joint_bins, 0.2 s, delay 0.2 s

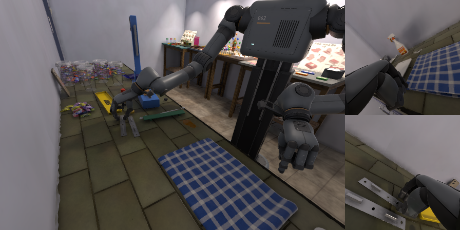R joints 35 14 -5 51 -16 -48 48, 741 -353 19, 15 -8 -99, 86 -49 17, 13, tips 17 33 123, 25 62 125, 6 62 124, -13 40 67. L joints 15 44 -43 105 -15 -71 84, 599 253 72, 31 15 -94, -85 -40 -34, 0, tips 24 -44 81, 24 -47 124, 6 -44 75, -13 -41 67. Torso joints 659. Base. Camera 1031 228 395, -64 -59 -50, -69 72 4

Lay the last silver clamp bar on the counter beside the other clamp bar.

127 128 129 135 129 123 125 43 128 128 128 128 128 128 128 128 128 128 128 128 128 128 128 128 128 128 128 0 128 128 128 128 128 128 128 128 128 128 128 128 128 128 128 128
